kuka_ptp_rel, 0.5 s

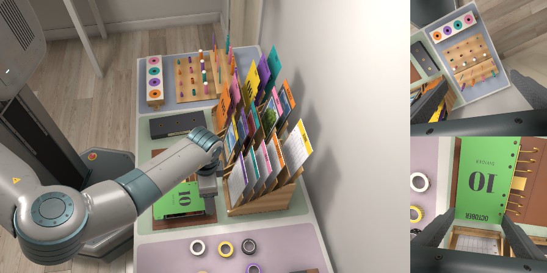R joints 80 29 -104 87 82 -71 43, 642 -162 60, 0 0 -100, -29 96 0, 94. L joints 116 68 -95 111 -74 104 -136, 503 420 420, 0 0 -100, 0 100 0, 128. Torso joints 778. Camera 745 -536 909, -14 55 -82, 98 18 -5

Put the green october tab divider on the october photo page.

R: PTP_REL {A1 -0.64, A2 0.23, A3 0.03, A4 0.02, A5 -0.76, A6 0.89, A7 0.04}
R: GRIP(91.4)
L: PTP_REL {A1 -0.02, A2 -0.04, A3 -0.01, A4 -0.06, A5 -0.01, A6 0.00, A7 -0.02}
